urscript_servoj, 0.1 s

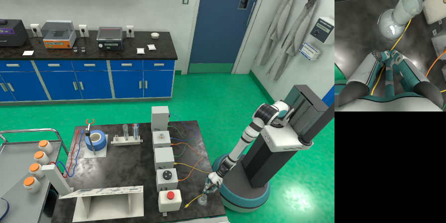R joints -32 58 105 0 -25 108, 603 335 20, 57 35 -75, 30 -93 -20, 0, tips 0 -10 148, 11 -2 152, 1 2 148, -8 5 147, -10 -5 148. Torso joints 727. Base. Camera 1031 849 1330, -14 -69 -71, -99 12 8
servoj([-0.5522, 1.0193, 1.8398, 0.0036, -0.4431, 1.8842])
rq_move(255)
set_thumb([0.000, -0.010, 0.148])
set_index([0.011, -0.002, 0.152])
set_middle([0.001, 0.002, 0.148])
set_ring([-0.008, 0.005, 0.147])
set_little([-0.010, -0.005, 0.148])
set_torso([0.727])
set_base([0.000, 0.000, 0.0000])

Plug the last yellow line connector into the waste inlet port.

servoj([-0.5144, 1.0214, 1.8656, -0.1874, -0.4689, 1.9550])
set_thumb([0.000, 0.001, 0.142])
set_index([-0.007, 0.004, 0.143])
set_middle([-0.006, -0.008, 0.142])
set_ring([0.001, -0.003, 0.141])
set_little([0.002, 0.002, 0.140])
set_base([0.000, 0.000, -0.0001])
